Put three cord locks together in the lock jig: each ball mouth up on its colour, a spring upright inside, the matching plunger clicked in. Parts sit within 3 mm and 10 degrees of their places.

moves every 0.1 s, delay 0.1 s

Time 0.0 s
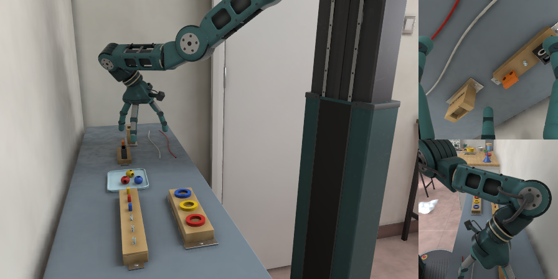C516 R449567513500600500412500453148t500416653i573542653m427542653e495499484

hold
R500498498499498498500t500506500i495497500m505497500
R499496496499495496500t500512500i490494500m510494500
R498495493498491495500t500511500i490494500m510494500
R498496490498489496500t500509500i491495500m509495500
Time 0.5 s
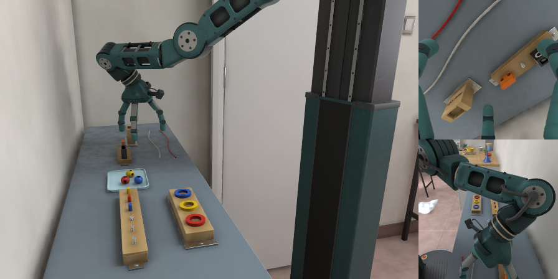C516 R449566512504600499414503449134t500425653i565537653m435537653e494497483

R498495488499486499500t500506500i491495500m509495500
R499495486500483501500t500505500i491495500m509495500
R500496485500482504500t500505500i491495500m509495500
R500497485502483507500t500507500i491495500m509495500
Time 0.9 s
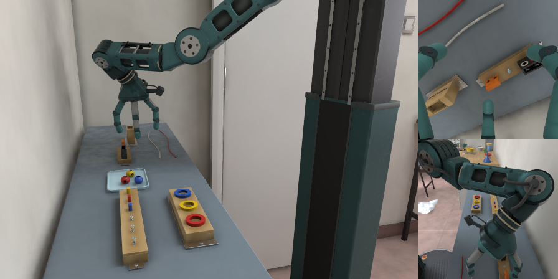C516 R448563506504600498430502429109t500434653i553531653m447531653e497503478

R501497485502485507500t500508500i490494500m510494500
R501496484501487504500t500508500i490494500m510494500
R500496484500489501500t500508500i490494500m510494500
R499497484500490499500t500508500i490494500m510494500
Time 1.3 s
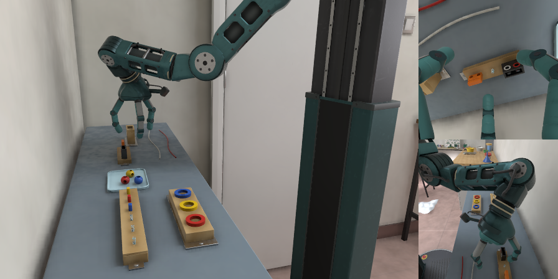C516 R448562499498600500445499416084t500444653i541524653m459524653e505511472

R500497484500490499500t500508500i489494500m511494500
R501497483500489499500t500510500i489494500m511494500
R502497483500489499500t500512500i489493500m511493500
R502498483500488499500t500512500i489494500m511494500
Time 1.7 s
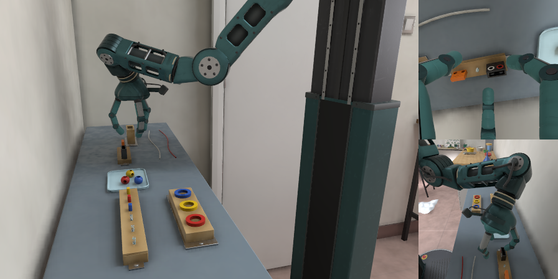C516 R449561492499600500459500409056t500457653i528516653m472516653e507513468

R501498483499487499500t500513499i494497499m505497499
R501498483499486500500t500513499i496498499m504498499
R502499483500486500500t500504499i498499499m503499499
R503500483500486500500t500506497i488493495m513493495
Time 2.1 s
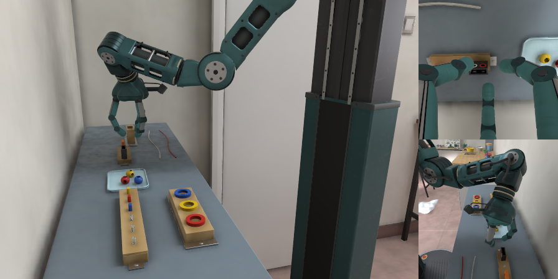C516 R449560486500600500475500403037t500471652i522513652m478513652e509515465

R503500483500487500500t500502500i499499500m501499500
R502500483500487500500t500502501
R502500483500486500500t500501502
R502501483500486500500t500503501
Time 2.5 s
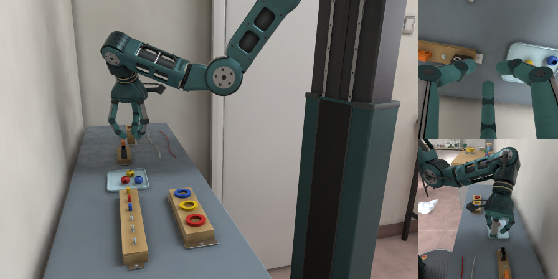C516 R450560478500600500497500400032t500473652i520511652m480511652e514518461

R502502483500486500500t500508497i489494495m511494495
R503502484500486500500t500502500i501500501m499500501
R502503483500486500500i503502501m497502501
R502503483500486500500
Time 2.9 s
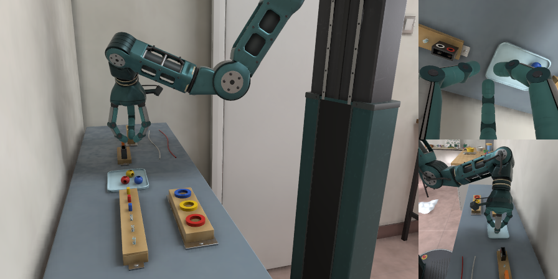C516 R451561472500600500516500401024t500478652i516509651m484509651e517520459

R502504483499486500500
R502505484499486500500
R502506484500487500500
R502505484500487500500
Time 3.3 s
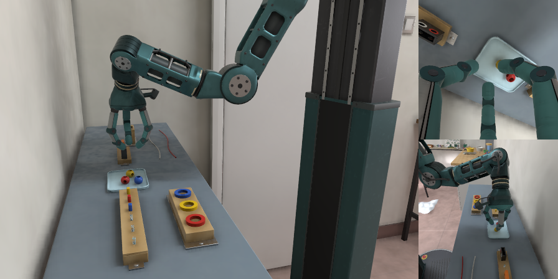C516 R452563465500600500536500407031t500476653i521512652m479512652e521522457

R501506485500488500500
R501507486500488500500
R501508487500490500500
R501508490500492501500
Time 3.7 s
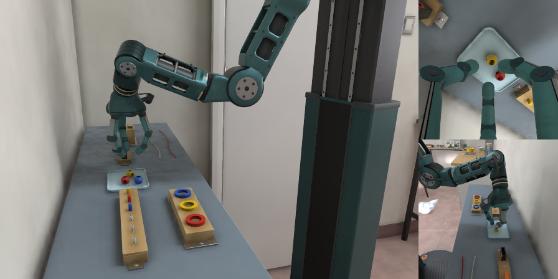C516 R453565458501600500552500414032t500476653i521512652m479512652e524523455

R501506493500495501500
hold
hold
hold
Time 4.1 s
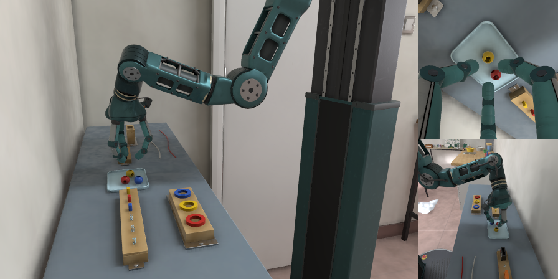C516 R453567456500600500557501418032t500476653i521512652m479512652e526524455

R500497501
R500490500e499491500
R500482500e499482500
R500475500e499477500
R500474500e499478500
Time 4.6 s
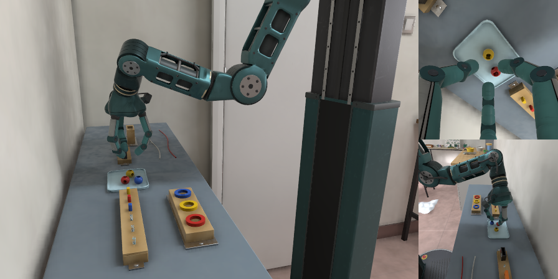C516 R453562456500600500557500418032t500476653i521512652m479512652e526518455

R500477500e499479500
R500482500e500479500
R500490500e501482501
hold
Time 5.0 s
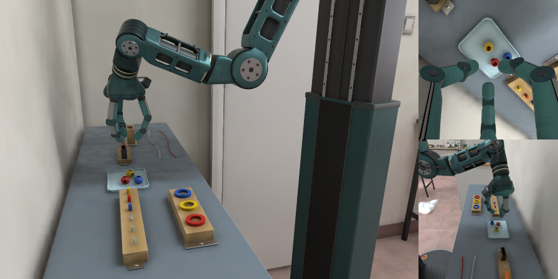C516 R453553456500600500557501418032t500476653i521512652m479512652e526512455

hold
hold
R500499500
hold
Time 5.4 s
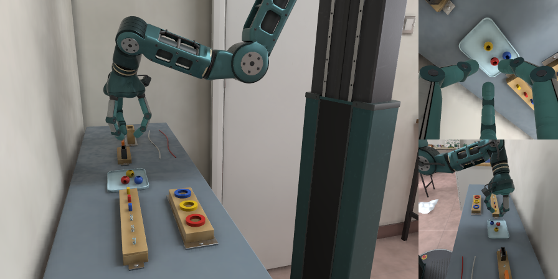C516 R453553456500600500557500418032t500476653i521512652m479512652e526509455

R500504501500502500500
R500511501499506500500
R500518501499509499500
R500523501500510499500
R500526501500507500500
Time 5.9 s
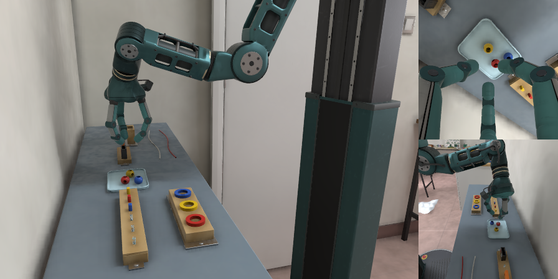C516 R453558456501600499549499413032t500476653i521512652m479512652e525509455

R500527500
R501527500
R501527500
R501525500
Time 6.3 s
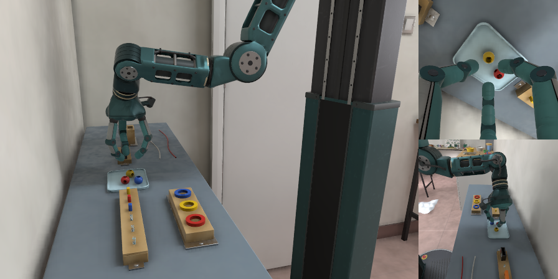C516 R453570457500600499545499411032t500476653i521512652m479512652e525509455

R500522500
R499517500
R500512500
R500506500
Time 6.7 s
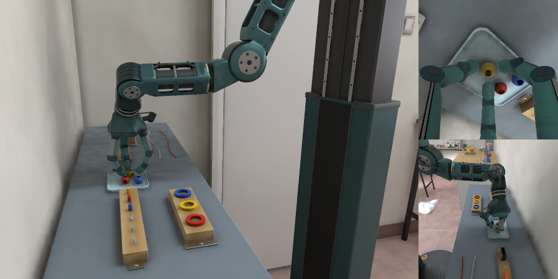C516 R453578457500600499545499411032t500476653i521512652m479512652e524509455

hold
R500500499
hold
R500500500t500501500
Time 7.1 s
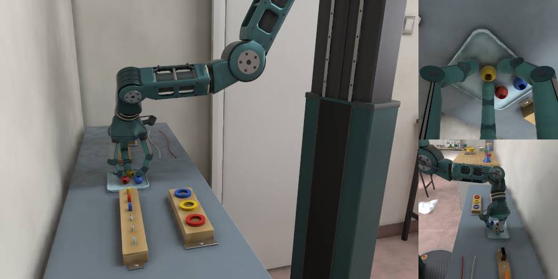C516 R453579456500600499545499411032t500476653i521512652m479512652e524508455

Rt500505500i496498500m504498500
Rt500505500
Rt500505500i496498500m504498500
Rt500505500i496498500m504498500
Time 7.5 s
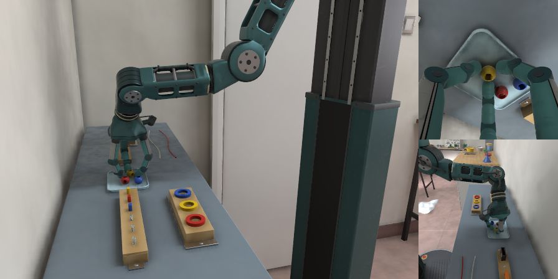C516 R453579456500600499545499411023t500481653i517510652m483510652e524508455

Rt500505500i496498500m504498500
Rt500503500i496498500m504498500
Rt500503498i496498498m504498498
Rt500506496i492496495m508496495
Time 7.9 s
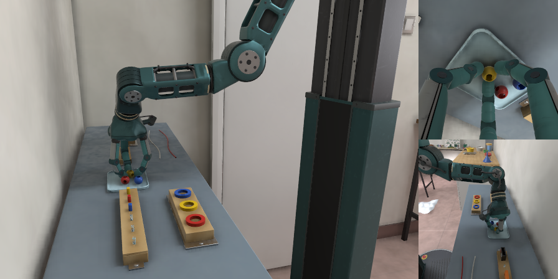C516 R453579456500600499545499411019t500484653i516509653m484509653e524508455

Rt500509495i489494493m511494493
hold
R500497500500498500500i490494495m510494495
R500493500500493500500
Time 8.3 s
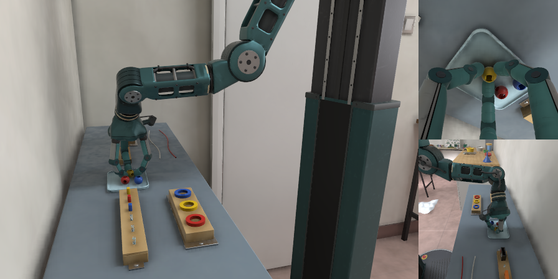C516 R453579456500600499546499411017t500485652i515509652m485509652e524509455

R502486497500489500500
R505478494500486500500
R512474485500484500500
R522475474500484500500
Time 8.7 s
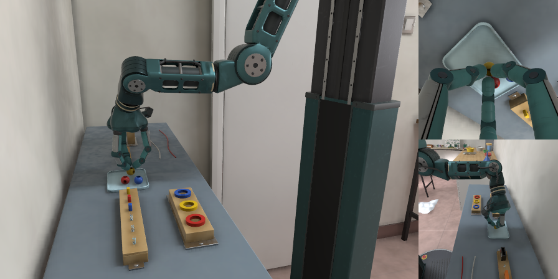C516 R454572455500600499560500420003t500491649i509505649m491505649e528510455

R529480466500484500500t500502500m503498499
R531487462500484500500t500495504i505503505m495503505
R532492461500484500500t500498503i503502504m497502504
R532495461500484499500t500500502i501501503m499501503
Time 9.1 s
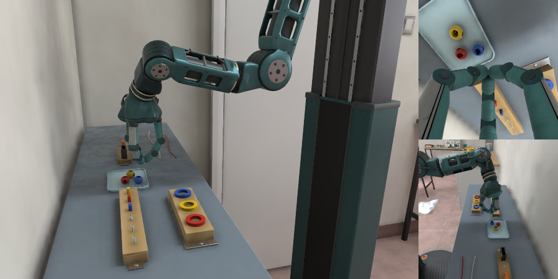C516 R468564438499600500579501438007t500489652i511506652m490506652e542514454

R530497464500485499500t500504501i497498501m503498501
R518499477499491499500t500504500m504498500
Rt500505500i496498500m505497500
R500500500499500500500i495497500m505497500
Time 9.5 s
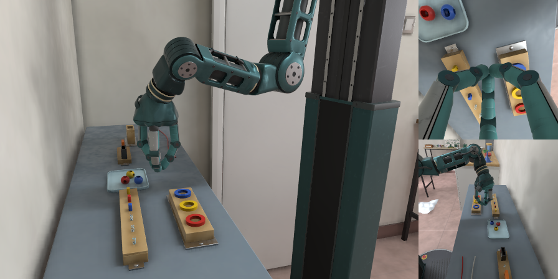C516 R476563428500600500587500450002t500492653i509505653m492505653e546515454

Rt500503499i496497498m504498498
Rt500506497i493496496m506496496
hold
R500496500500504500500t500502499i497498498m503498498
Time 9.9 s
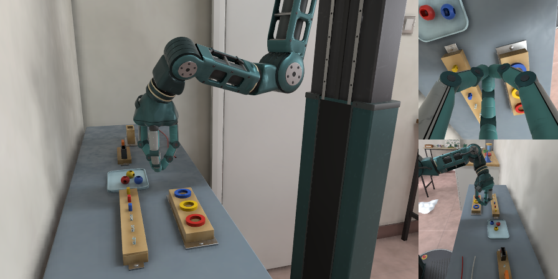C516 R476563428500600500587500450000t500493653i507504653m493504653e547515454

R500492501500508500500t500492499i506503499m495503499
R496491505500513500500t500485499i512507499m488507499
R491492510500516500500t500485500i513507500m487507500
R487495514500518500500
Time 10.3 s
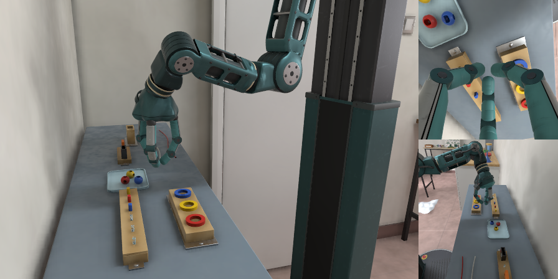C516 R474560430500600499577500436022t500480652i516509652m484509652e544514453

R487499516500519500500
R487501516500519500500
R487502516501519500500
R487503516501518500500
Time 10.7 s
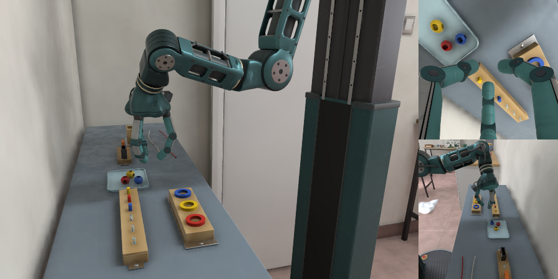C516 R469560436499600499559500419031t500476653i521512653m480512653e539513452

R487503516500518500500
R487504516500519499500
R486504516500519500500
R487505516501518500500
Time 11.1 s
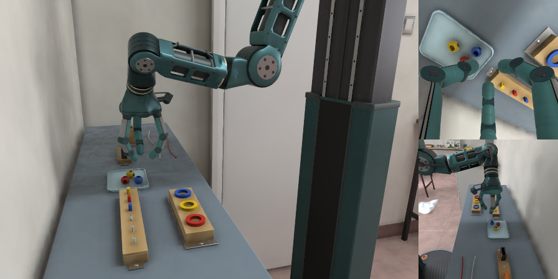C516 R464562443500600499535499406031t500476653i521512653m479512653e532511451

R488505515501518500500
R488505515500519500500
R487506515500519500500
R488508514500518500500
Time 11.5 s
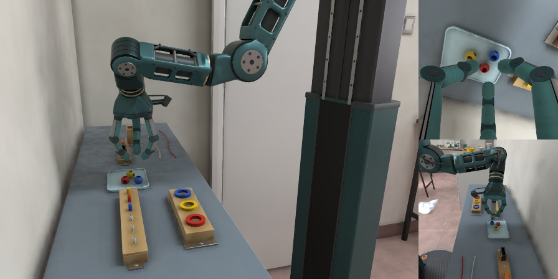C516 R458564450500600500505500400031t500476653i521512653m479512653e522507451

R488510513500518500500
R491512511500517500500
R493512509500515500500
R497509505500509500500
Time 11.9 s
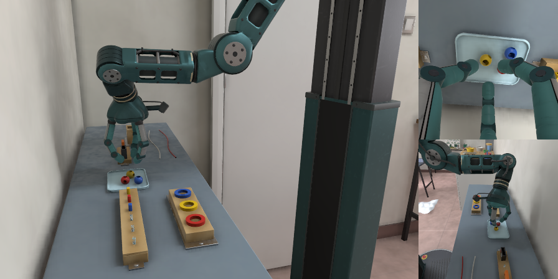C516 R454568455500600500483500402031t500476653i521512653m479512653e516504452

hold
hold
hold
R500506499500503500500
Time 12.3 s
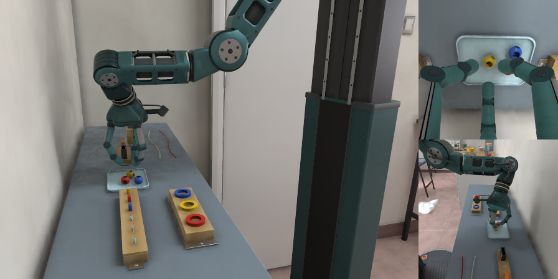C516 R454570456500600500477500403031t500476653i521512653m479512653e514503452

R500513499500506500500
R499516500500505500500
R499515500
R500513500
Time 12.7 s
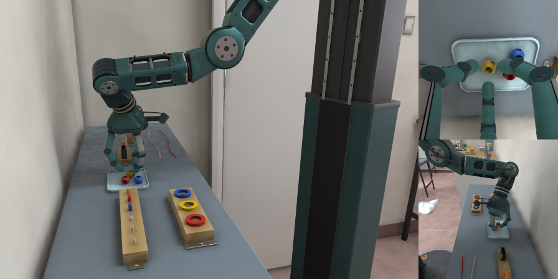C516 R454575455500600500471500404031t500476653i521512653m479512653e511501452

R501509500
R500504500
hold
hold
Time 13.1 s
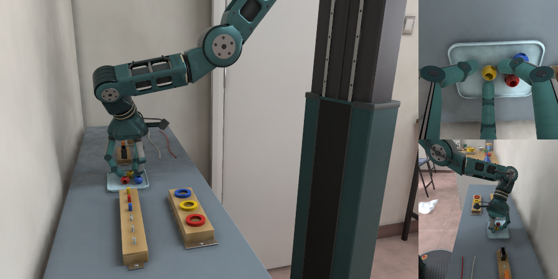C516 R454578455500600500471500404031t500476653i521512653m479512653e510500452

Rt500504500i497498500m503498500
Rt500506500i495497500m505497500
Rt500506500
Rt500506500i495497500m505497500
Rt500506500i495497500m505497500
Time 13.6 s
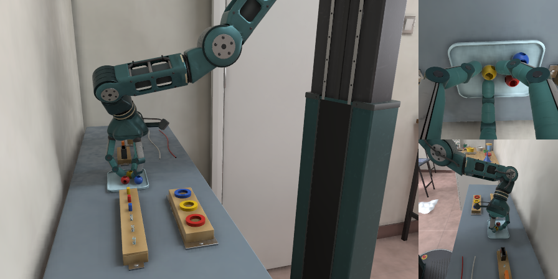C516 R454578456500600500472500404021t500482653i516509653m484509653e510500452

Rt500502499i499499499m502499499
Rt500504498i495497497m506497497
Rt500507496i490495494m510494494
Rt500509495i488493493m512493493
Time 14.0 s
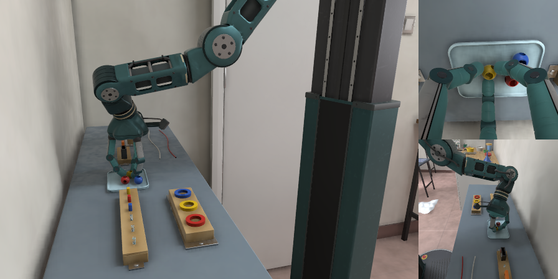C516 R454578456500600500472500404018t500484653i516509653m485509653e510500452

R500496500500496500500i489494494
R501490499500492500500
R504482496500490500500m511494494
R508477491500490500500
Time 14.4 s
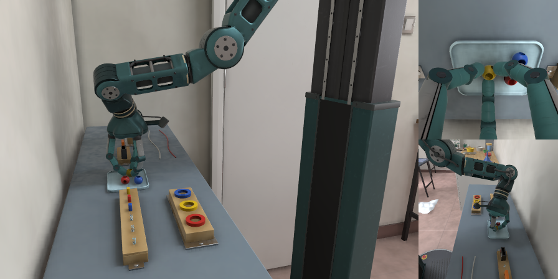C516 R454577455500600500477500403016t500485652i515508652m486508652e512501452

R515475481500490500500
R523477471500490500500
R529483465500490500500
R531489463500490500500
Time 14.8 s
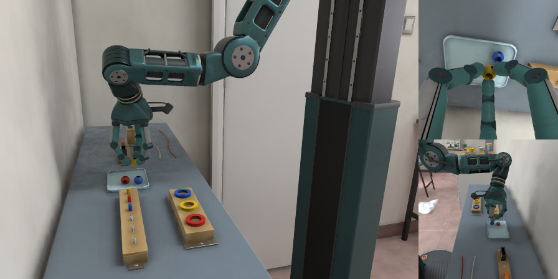C516 R460567448500600500491500400016t500485652i515508652m486508652e521507450

R532493463499488501500
R532496463498486503500
R532498463497485504500
R532500462496486503500
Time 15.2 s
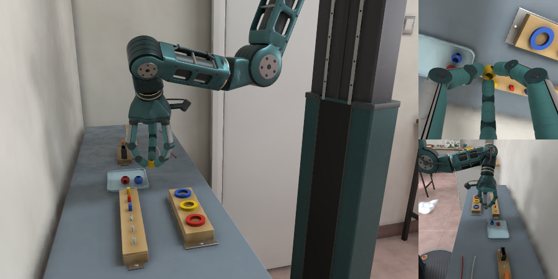C516 R475563430497600498512499401016t500485652i515508652m486508652e536512448

R531501462496487502500
R530502463497487501500
R528504467498488500500
R524505472499490500500
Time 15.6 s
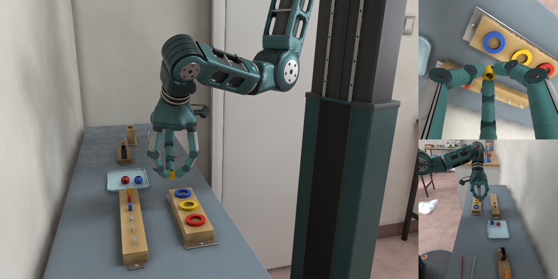C516 R488563414494600493531495405016t500485652i515508652m486508652e544514447

R517506479501492498500
R510507486502494497500
R504505493502497498500
hold
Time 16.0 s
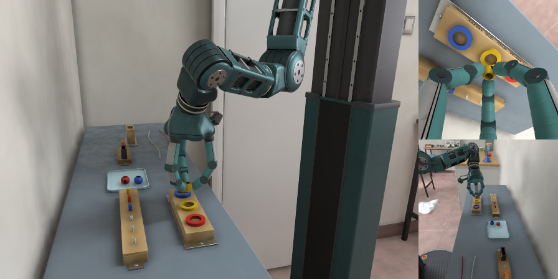C516 R494566407497600494540496409016t500485652i515508652m486508652e545513445

hold
R500499501
R500500501
R499506500501502499500
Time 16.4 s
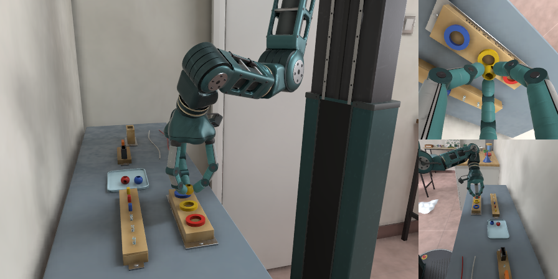C516 R494566406497600495541497409016t500485652i515508652m486508652e544513444

R499511499502504498500
R499513499503504498500
R500513500503504498500
R500511500502503499500
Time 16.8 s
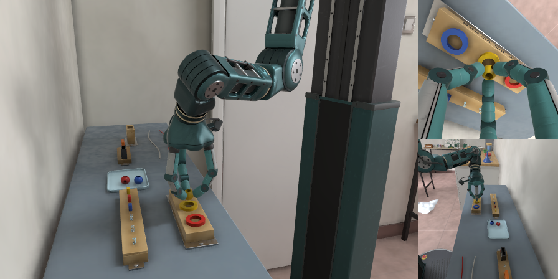C516 R494571407500600499537499407016t500485652i515508652m486508652e542512442

R500507500501501500500
hold
hold
hold
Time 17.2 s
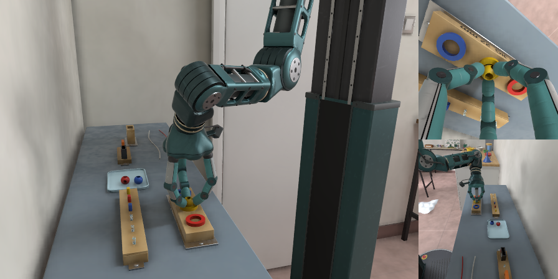C516 R494573406500600500535500406016t500485652i515508652m486508652e542512441

Rt500504498i494497497m506497497
Rt500499500i499500500m501500500
Ri501500500m499500500
Rt500499500i501501500m499501500
Rt500498500i502501500m498501500
Rt500497500i502501500m498501500
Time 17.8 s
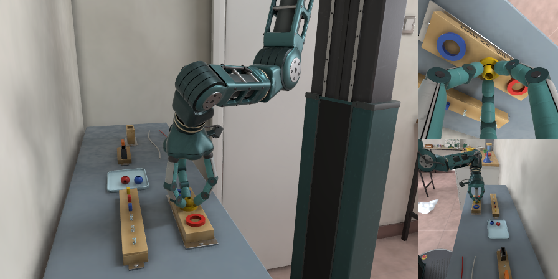C516 R494573407500600500535500406021t500483652i516510652m484509653e542512441

Rt500494500i504502500m496502500
hold
hold
hold
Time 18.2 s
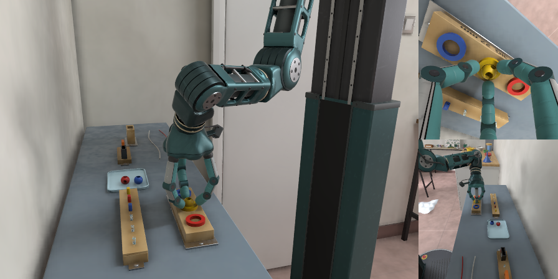C516 R494573407500600500535500406030t500477652i520512652m480512653e542512441

R500498500
R500494500499499500500
R497488504498498501500
R493481509497498502500
R486480517498499502500
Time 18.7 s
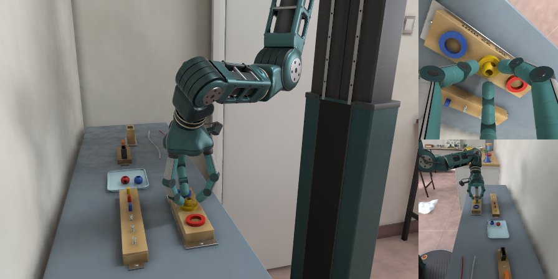C516 R493570407499600498537499407030t500477652i520512652m480512653e543513443

R478484527500502500500
R472490533502504499500
R469495534503505499500
R469499535503504499500
